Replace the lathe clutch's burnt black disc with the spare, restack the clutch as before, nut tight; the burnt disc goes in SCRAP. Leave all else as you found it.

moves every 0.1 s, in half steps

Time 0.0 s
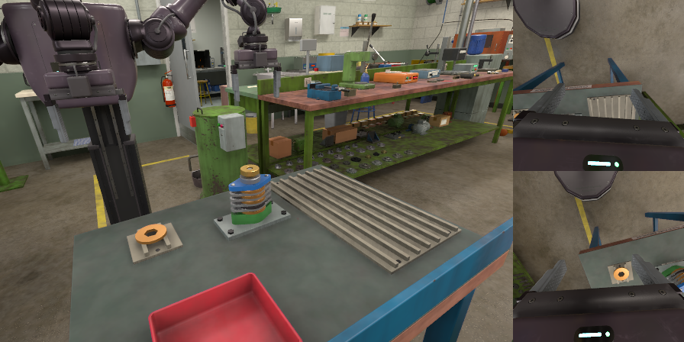C523 R416541392500600500594500535110e348433416 L500534456500600500594500535110e471441523

R497498502 L497498502
B503502503
B510506510
R500500500 B519512520
B527518530
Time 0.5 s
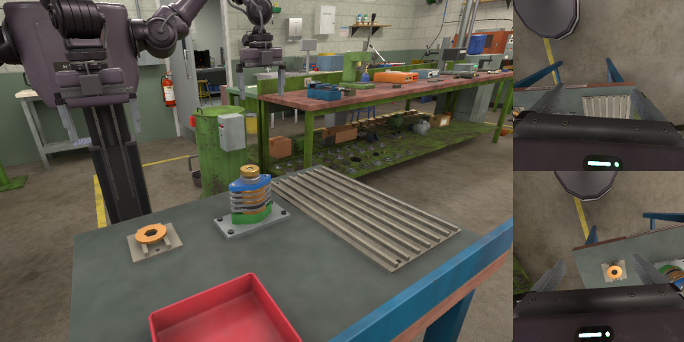C523 R424540391500600500592500539110e354433412 L505534458500600500592500539110e474441523

B535524538
B541528545
B544530549
B546532551
B546532551
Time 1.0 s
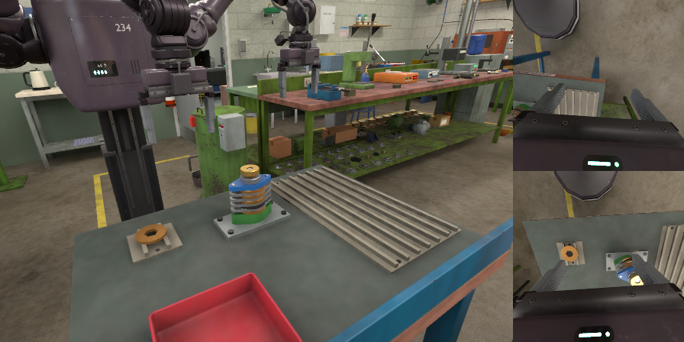C523 R462541387499600500585500553110e391433397 L531534467500600500585500553110e489441527

B545531550
B541528547
B536525541
B530520532
B522514523
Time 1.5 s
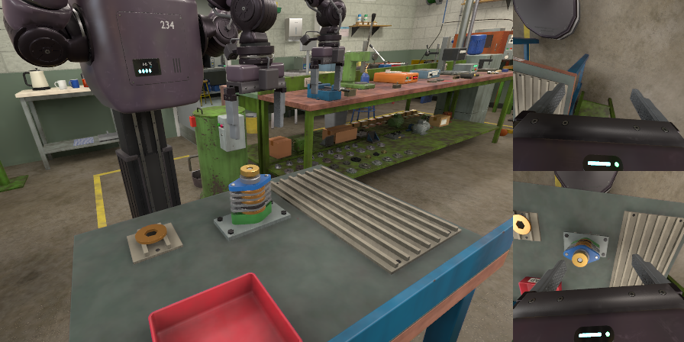C523 R502541391499600500574501567110e427433389 L556534482499600500574501567110e503441533

B513508514
hold
hold
hold
hold
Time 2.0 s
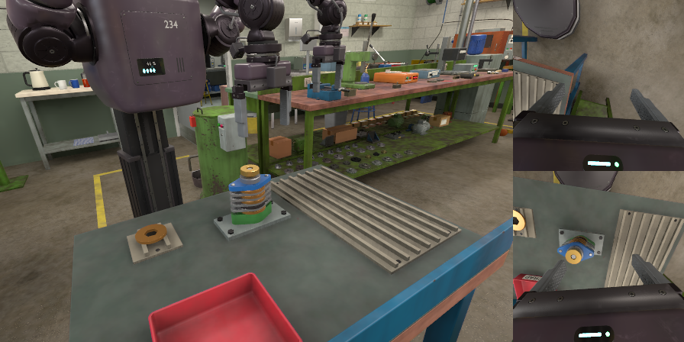C523 R504540392500600500573500568110e432432388 L556534484500600500573500568110e504441534

hold
hold
hold
hold
hold
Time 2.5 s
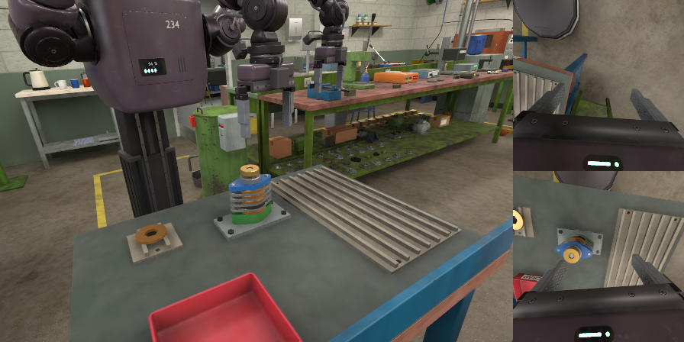C523 R505541392500600500573500568110e433433388 L558534484500600500573500568110e505441534

hold
hold
L499500498498500501500
L497502495495498503500
L495504491490496503500
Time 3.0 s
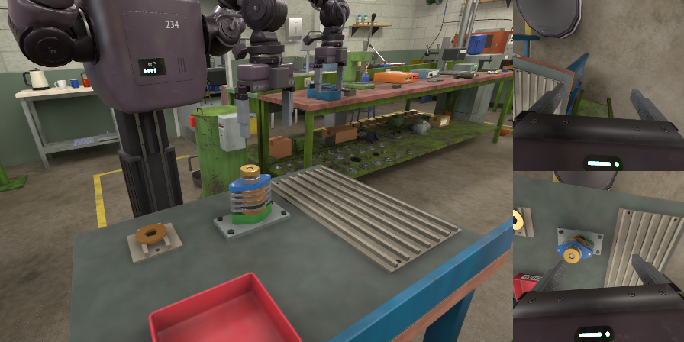C523 R505541392499600500573500568110e433433388 L558535483498600497572503569110e505442534

L493506488487494505500
L492508484482492509500
L491510477478490511500
L493512472475488513500e513546530
L493516465473490514500e518558531
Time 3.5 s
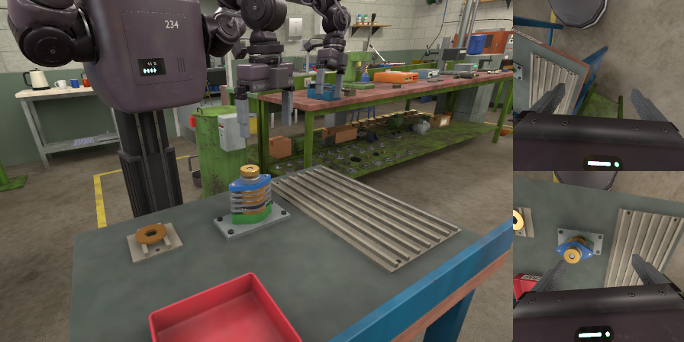C523 R505541392500600500573500568110e433433388 L556538477489597477564524572110e506450541

L490518457470490516500e521562527
L488520449469490518500e525566522
L486522441468492521500e533574515
L482524431469496523500e539580507
L479526422472498524500e545584497
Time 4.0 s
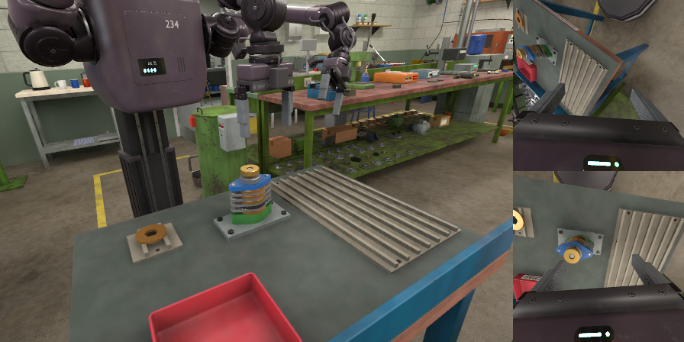C523 R505541392500600500573500568110e433433388 L553545460473582450551556565110e514469546

L475526412475502524500e553584483
L470524406478506525500e557580471
L463520399481510523500e559572455
L458516395486512520500
L453510393490516518500e559552432
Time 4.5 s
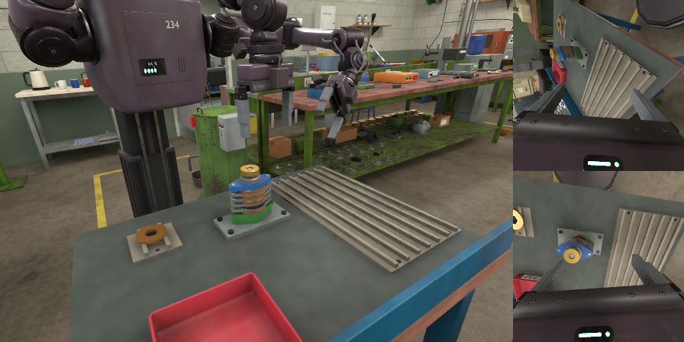C523 R505541392500600500573500568110e433433388 L545550436454565440541576550110e529489537

L449506395493520516500e560538417
L446500397497522511500e557522408
L444498406503522505500e552508404
L447498415506522499500e542488403
L453498425509524492500e536474397
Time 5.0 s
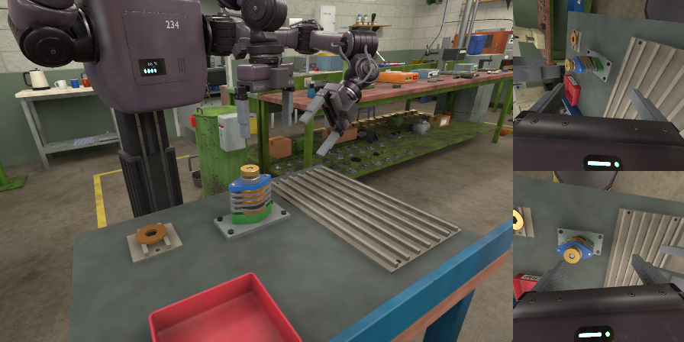C523 R505541392500600500573500568110e433433388 L531552408437560451544580541110e543494512

L463498438512522486500e527464400
L476502452514520480500e517450408
L491504466516520472500e508442412
L508504479516518465500e497440418
L524502490517516462500e491436431
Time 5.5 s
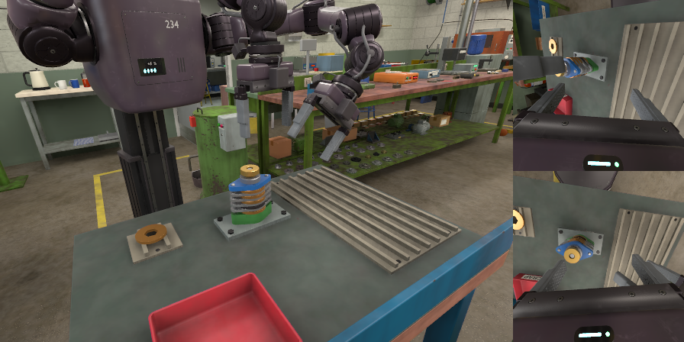C523 R505541392500600500573500568110e433433388 L528553396447581476571558540110e546480488

L537496499516514460500e485436439
L548490506515512459500e481438449
L553484510515510459500e478442455
L555478514514508461500e475444462
L553476515514506466500e475452466
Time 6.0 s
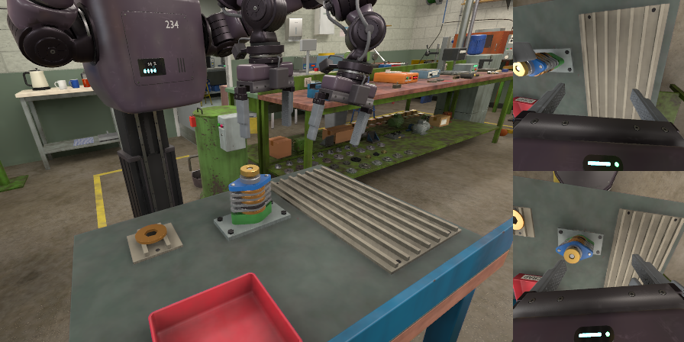C523 R505541392499600500573500568110e433433388 L543549398480598492590522538110e541463476

L549474512512506469500e478462471
L542474512508504474500e479468477
L532476511507504480500
L520480509505502485500
L510488506504500491500
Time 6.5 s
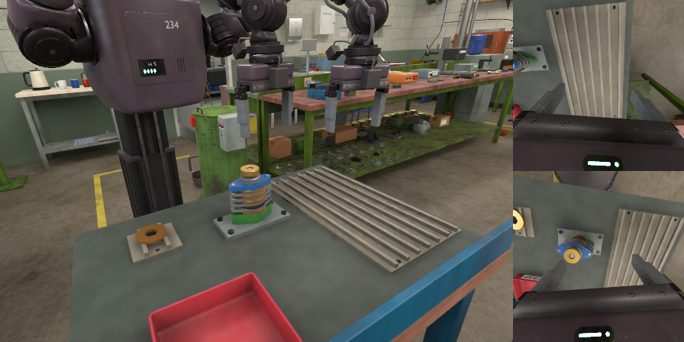C523 R505541392500600500573500568110e433433388 L553543401499600499593501536110e536454472

L503494501
hold
hold
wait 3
L494498501
hold
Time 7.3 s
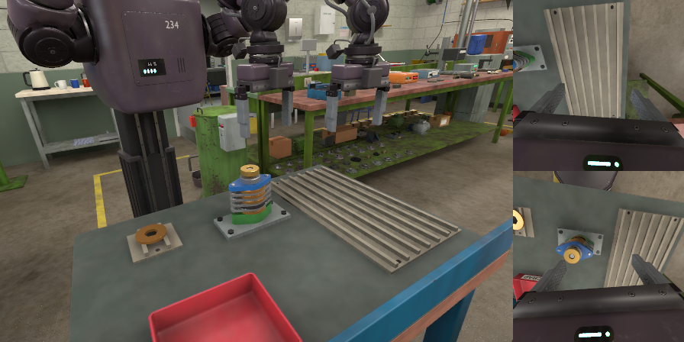C523 R505541392500600500573500568110e433433388 L553543401500600500593500536110e536454472

L494496501
hold
hold
R491500493500510500460
R484502484500522500460
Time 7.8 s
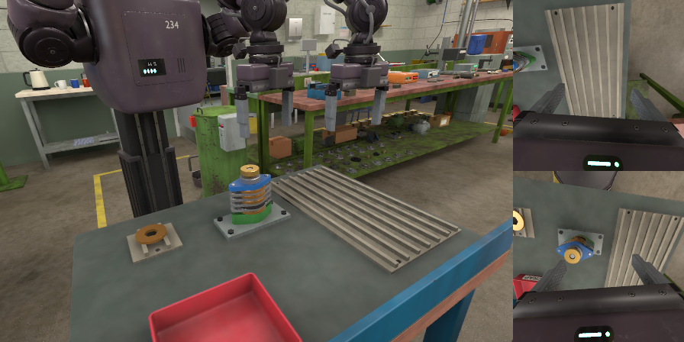C523 R504541391499600500575500566110e432433388 L553543401500600500593500536110e536454472

R475504473500530500460
R469506463499532498500
R464508459499532498460
R465506460500534500470
R473504470500530500500
